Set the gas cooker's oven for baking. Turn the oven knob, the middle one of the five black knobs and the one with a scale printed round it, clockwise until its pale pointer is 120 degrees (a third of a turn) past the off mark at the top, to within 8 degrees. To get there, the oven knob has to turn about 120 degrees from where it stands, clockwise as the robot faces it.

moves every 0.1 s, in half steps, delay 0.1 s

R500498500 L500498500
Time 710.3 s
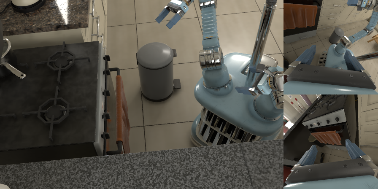C549 R501734564431544443452530582094e566764649 L580735472446559561559475577094e671723484

L488500501500498502500
L466502505498494504495
L437506510497488508500
L409508515495482511496
L391512517495478513500
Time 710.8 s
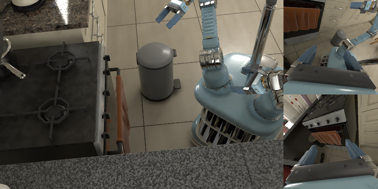C549 R501735564431544443452530582094e566764649 L569737474440557556555479581085e669722484

L381516518495474513496
L377518516493472513500
L375518516491472511496
L377520514491474511500
L377520514493474511496
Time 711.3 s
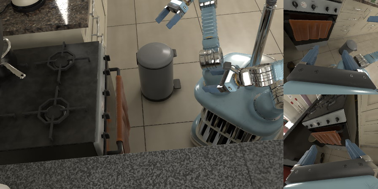C549 R501735564431544443452530582094e566764649 L539742477425554538538489592077e657720483

L379522512495474511500
L376522510495474513496
R502496500 L376524510495476515500
L376524510496476517496
L376522508496478519500
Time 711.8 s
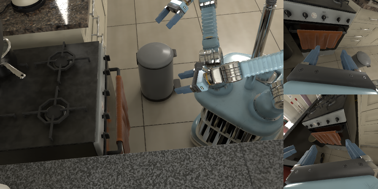C549 R501735564431544443452530582094e566764649 L509748480414548520520495598065e638718484

L376520508498480520496
L378522506498482524500
L378522506499482526496
L380520504499484528500
L380518504499486530496
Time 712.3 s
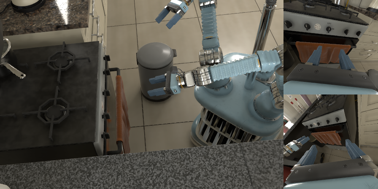C549 R501735564431544443452530582094e566764649 L479754482405531506507499600057e614724482

L379516498499486532500
L379510496499488534497
L387504495501488532500
L397502492501488528500
L417498494500490522500
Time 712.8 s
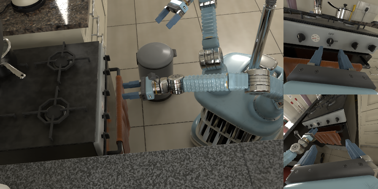C549 R501735564431544443452530582094e566764649 L451758481400508496496500600050e589743472

L435498494500492518500
L461494496499494512500
L484494498499498506497
L498494498498500502497
L502496498
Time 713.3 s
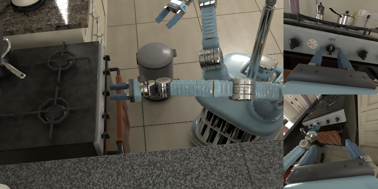C549 R501735564431544443452530582094e566764649 L442758480400500493493500600047e580752473

hold
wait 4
L504494500
L504492500
hold
hold
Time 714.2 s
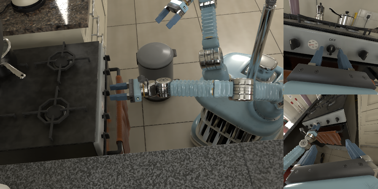C549 R501735564431544443452530582094e566764649 L442758480400500493493500600047e580752473

hold
L490498501500498500484
L478498500500498500477
L474500503
L482496500
hold
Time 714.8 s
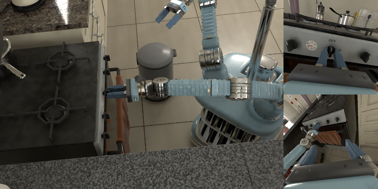C549 R501735564431544443452530582094e566764649 L438758480400500492492500600024e576755477

hold
hold
L502498500500500500476
hold
hold
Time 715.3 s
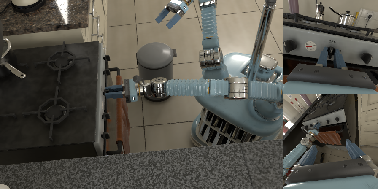C549 R501735564431544443452530582094e566764649 L437758480400500492492500600010e576755477

hold
L502496500496500500500
L500496500474500499500
L500496500445500497500
L500496500413500495500
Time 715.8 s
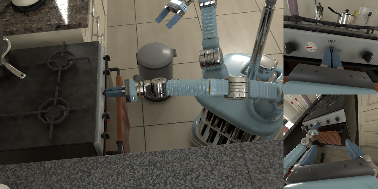C549 R501735564431544443452530582094e566764649 L437758480400500492492516598008e576754478

L500496500393500492500
L500496500381500492500
L500496500378500490500
L500496500376500490500
L502496498376500490500
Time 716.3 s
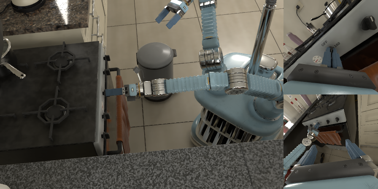C549 R501735564431544443452530582094e566764649 L437758480400500492496589545008e576750486

L502496498378500490500
L502496498381500492500e494494543
L502494498397500492500
L500494498417500494500
L500494498451498497500
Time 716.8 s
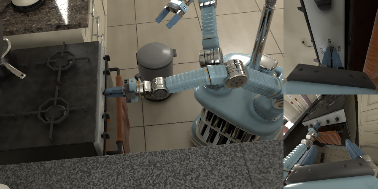C549 R501735564431544443452530582094e566764649 L437758480400500493504591458008e575749494

hold
L500494498496498500500
hold
hold
L502494498500500502518
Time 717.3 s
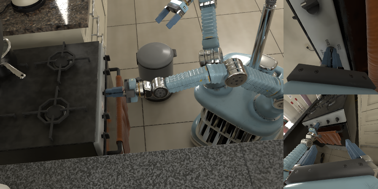C549 R501735564431544443452530582094e566764649 L437758480400501492504586450008e575749495

L504494500502500502536
L506494499
L514496503502500500538
L536496502
L565494504500500500528
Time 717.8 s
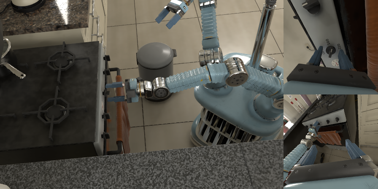C549 R501735564431544443452530582094e566764649 L440758480400500492504587450062e578746495

L589494507
L601496510500500500515
L601498508
L589498505
L565496504
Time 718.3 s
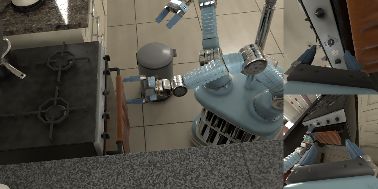C549 R501735564431544443452530582094e566764649 L462758482400500492504586450091e595730496

L541496504
L519496504
L508498501
hold
hold
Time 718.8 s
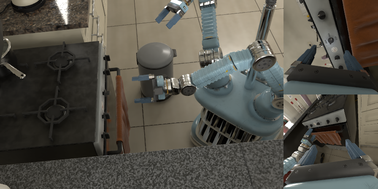C549 R501735564431544443452530582094e566764649 L467758483400500492504587450091e600727496

hold
hold
hold
hold
hold
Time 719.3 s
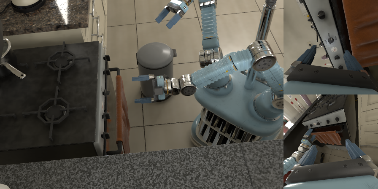C549 R501735564431544443452530582094e566764649 L467758483400500492504587450091e600727496

hold
hold
hold
hold
hold
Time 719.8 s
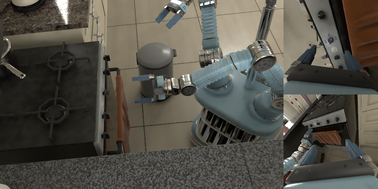C549 R501735564431544443452530582094e566764649 L467758483400500492504587450091e600727496

done
